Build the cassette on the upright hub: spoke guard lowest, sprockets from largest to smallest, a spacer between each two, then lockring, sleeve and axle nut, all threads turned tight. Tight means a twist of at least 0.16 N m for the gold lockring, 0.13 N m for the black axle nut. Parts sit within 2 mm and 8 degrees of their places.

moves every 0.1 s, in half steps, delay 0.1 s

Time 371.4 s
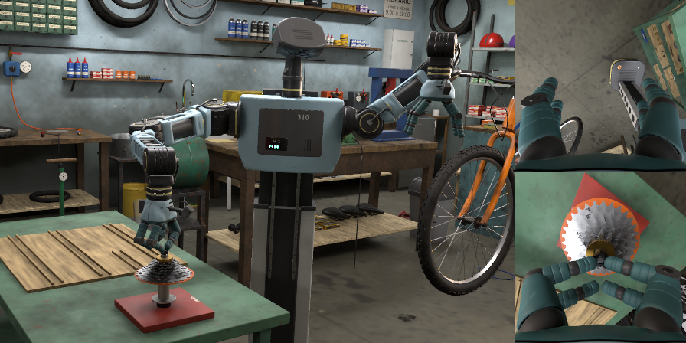C510 R444613596500600500458500409008t519488609i519513609m481507609r481492609e424554670 L617538647500600500400500503112t519566631i519434631m481434631r481566631e639499719

Rt500503498i500495497m500498497r500502497
Rt500504498i500494497m500497496r500503496
hold
R503500505500524500500
R506500510500566500500
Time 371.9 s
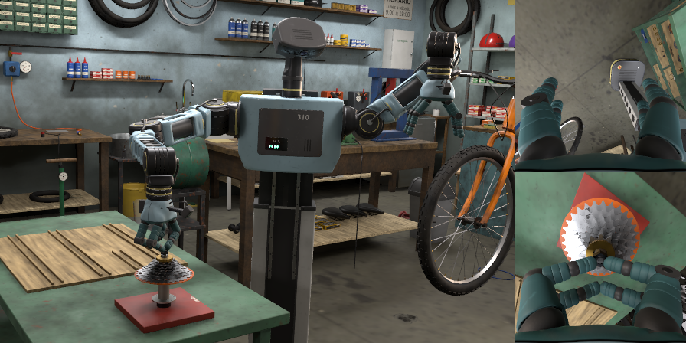C510 R444613596500600500455500411007t519489609i519512609m481506607r481494607e424554670 L617538647500600500400500503112t519566631i519434631m481434631r481566631e639499719

R511500514500606500500
R516500516500630500500
R520500514500638500500
R521502508500640500500
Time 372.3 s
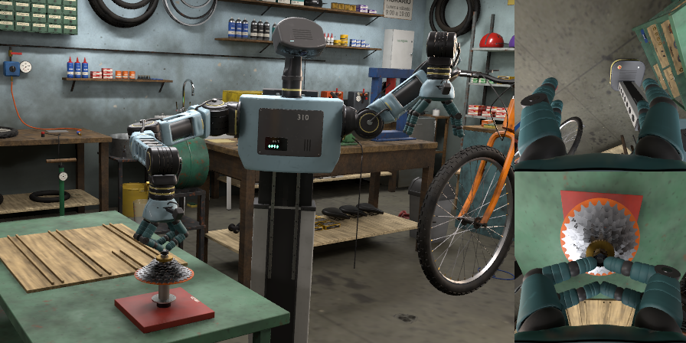C510 R446613598499600500410500457007t519489609i519512609m481506607r481494607e423554671 L616538647500600500400500503112t519566631i519434631m481434631r481566631e639499719

R524502505500640500500
R523502500500640500500
R523502496500638500500
R520500490500638500500
